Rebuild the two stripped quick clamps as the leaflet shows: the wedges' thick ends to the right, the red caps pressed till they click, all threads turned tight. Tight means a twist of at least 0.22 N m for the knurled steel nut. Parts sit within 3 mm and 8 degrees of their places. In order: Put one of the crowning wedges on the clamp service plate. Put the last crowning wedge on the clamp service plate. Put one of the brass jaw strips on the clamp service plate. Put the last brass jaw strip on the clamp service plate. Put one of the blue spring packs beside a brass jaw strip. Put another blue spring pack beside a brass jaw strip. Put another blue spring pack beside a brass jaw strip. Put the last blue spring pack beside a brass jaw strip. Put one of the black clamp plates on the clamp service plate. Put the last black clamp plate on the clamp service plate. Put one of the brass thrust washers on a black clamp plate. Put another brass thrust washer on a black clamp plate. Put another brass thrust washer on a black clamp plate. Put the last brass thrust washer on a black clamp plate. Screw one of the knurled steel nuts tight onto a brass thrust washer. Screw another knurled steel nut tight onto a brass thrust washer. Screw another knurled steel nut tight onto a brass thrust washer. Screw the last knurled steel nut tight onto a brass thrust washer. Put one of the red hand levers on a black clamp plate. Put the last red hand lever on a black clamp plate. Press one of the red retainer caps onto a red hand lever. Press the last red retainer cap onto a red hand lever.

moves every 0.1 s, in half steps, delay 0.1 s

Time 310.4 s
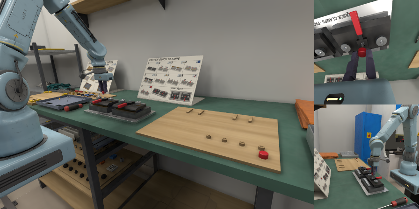C517 R427545467500600499417501555019e396435420

R502520498
R502518498
R500516500502500498500
R500514500
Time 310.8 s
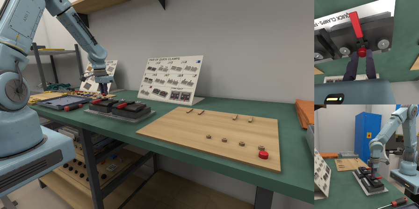C517 R428549467500600499417501555019e397437422

R500514500
R500514500
R502512500
R502512500
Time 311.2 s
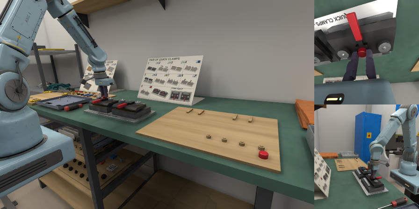C517 R427552467501600500417501555019e397438424

R502512500
hold
R502506500
R502500500
R502498500
